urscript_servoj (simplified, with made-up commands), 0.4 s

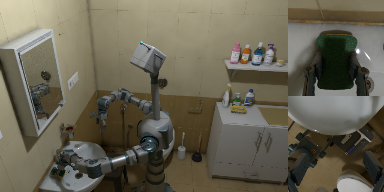R joints 102 32 -75 110 -84 97 -145, 454 -72 1036, 12 12 -99, 70 -71 0, 96. L joints 93 34 -105 74 68 -53 52, 704 231 823, 50 1 -87, 1 -100 -1, 46. Torso joints 293. Base. Camera -68 1339 2162, 11 -86 -50, -99 -13 1
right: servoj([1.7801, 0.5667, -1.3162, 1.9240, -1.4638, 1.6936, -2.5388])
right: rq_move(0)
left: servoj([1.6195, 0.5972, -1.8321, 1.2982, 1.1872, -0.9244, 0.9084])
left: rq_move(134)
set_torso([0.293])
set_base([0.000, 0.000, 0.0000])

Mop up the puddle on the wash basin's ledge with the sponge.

right: servoj([1.7803, 0.5646, -1.3168, 1.9213, -1.4642, 1.6941, -2.5395])
left: servoj([1.6082, 0.6640, -1.8273, 1.3229, 1.1892, -0.9108, 0.8676])
left: rq_move(138)
